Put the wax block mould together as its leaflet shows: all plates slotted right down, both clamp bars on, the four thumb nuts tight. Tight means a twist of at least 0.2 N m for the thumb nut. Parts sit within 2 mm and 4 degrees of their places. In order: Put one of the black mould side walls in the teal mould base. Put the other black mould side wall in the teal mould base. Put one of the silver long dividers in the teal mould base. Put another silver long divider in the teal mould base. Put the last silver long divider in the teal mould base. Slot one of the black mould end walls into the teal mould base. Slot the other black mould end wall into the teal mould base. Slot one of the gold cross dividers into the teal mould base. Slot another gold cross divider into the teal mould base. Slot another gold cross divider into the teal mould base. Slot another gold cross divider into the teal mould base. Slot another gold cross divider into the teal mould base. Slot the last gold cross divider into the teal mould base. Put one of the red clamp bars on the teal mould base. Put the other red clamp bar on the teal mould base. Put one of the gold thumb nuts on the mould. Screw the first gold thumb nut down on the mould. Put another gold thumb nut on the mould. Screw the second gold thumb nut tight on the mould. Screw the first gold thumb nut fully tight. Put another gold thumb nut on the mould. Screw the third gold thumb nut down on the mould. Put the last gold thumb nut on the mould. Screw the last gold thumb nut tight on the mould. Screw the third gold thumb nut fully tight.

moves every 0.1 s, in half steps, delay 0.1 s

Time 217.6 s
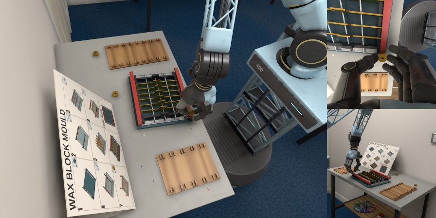C559 R549684359500600500599500516021t500480675i530526677m500524678r470514676e562533440

R501500497500588500500m500487497
R501500497500588500500t500510497r500499500e512470462
R501500497500588500500m500488497
R501500497500590500500t500509497r500501501e512474460
R501500496500590500500i500501500m500490497
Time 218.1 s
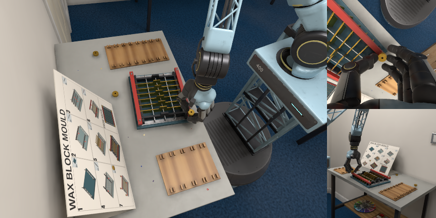C559 R549684360500600500579500439021t500479675i530525677m500523679r470512676e566525431

R501500496500590500500t500508497
R501502496500592500500i500502500m500491497r500501500e515474452
R501502496500592500500
R501502496500592500500m500492498
R498502494500594500500t500510497i500499500e513480453
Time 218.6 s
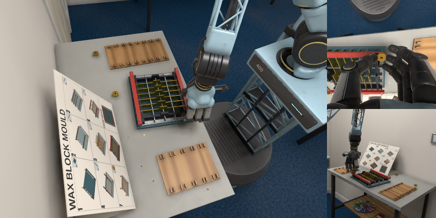C559 R549684360500600500507500400021t500478675i530526677m500522678r470513676e570518419

R498502494500598500500t500511497m500491498r500499500
R499502496500600500500t500513496
R498502494500600500500t500512496e515482452
R498502494500602500500
R496502495500604500500t500511496m500493497r500501500
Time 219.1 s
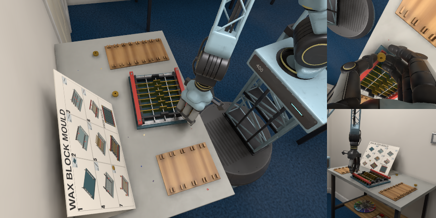C559 R549684360500600501425501433021t500477676i530525677m500521679r470512676e575512406

R496502495501606502500t500511497i500501500m500493498e515486452
R497500497501610502500t500510497m500494498
R495500498501610502500
R495502498501610502500
R495502498501610502500
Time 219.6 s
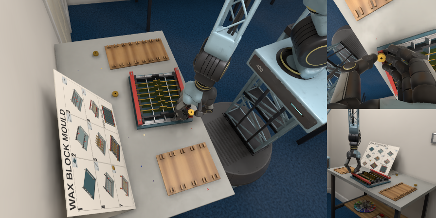C559 R549684360500600500404500527021t500477676i530526677m500521679r470513676e580509393

R496502499500612500500
R496502499500612500500m500493498e512496462
R501502502500610500500
R508502506502610499500t500509497
R515502506501612497500t500506498e512498460
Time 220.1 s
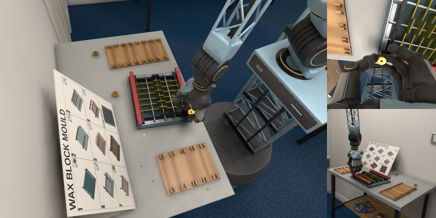C559 R547684359499600499473501596018t500481675i530526677m500522679r470513676e584507382

R520502502501614497500t500503499r500497500e510498463
R515504499501606497500t500501500e510500463
R513504495501566497500i500501501r500497500
Rt500500501m500494499
R508504493t500499500r500500499
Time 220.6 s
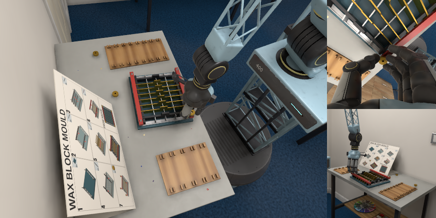C559 R548684360500600500559500581016t500484674i530526677m500523679r470515677e587506374

R509504495499500498500i500501500r500501500
Rt500499500m500493498
Rm500493499r500501501
R504506494t500501500m500495499
Rt500501500m500498500
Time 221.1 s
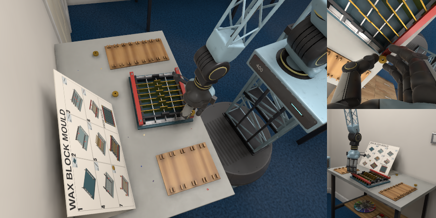C559 R548684360500600500560500580019t500481675i530528678m500524679r470515677e587506373

Rt500500499m500501500r500500499
Rt500499500i500501500
R505504496500492500500r500501499
R505504496500460500500t500498500i500502500m500501500r500502500
R504502499497424499500t500496500i500504500m500502500r500504500
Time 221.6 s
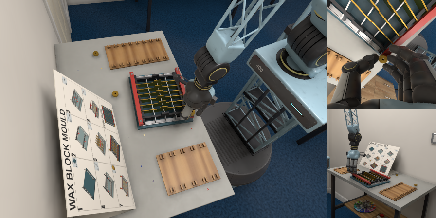C559 R548684360500600501558500581022t500480675i530529678m500526679r470515677e587506373

R500502500497404499500t500490500i500506500m500505500r500509501
R499502503498400501500t500492501i500504500m500504500r500510501
R502502499500402500500t500494501m500503500e482504540
R502502499499402498500i500499500
R498502501499402498500i500498500m500500499r500502500
